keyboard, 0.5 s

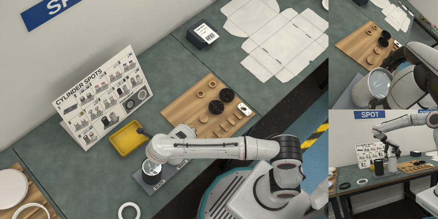R 112 1420 545, 0 100 0, 69 0 72, 79, tips 22 16 177, 34 117 178, 8 116 178, -15 61 80, -31 60 72. Base. Camera 1566, 4 89 45, 100 -4 0

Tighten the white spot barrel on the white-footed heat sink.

> z11 thumb -1 -8 0 index 0 7 0 middle 0 7 0 ring 0 0 4 little 0 -2 4
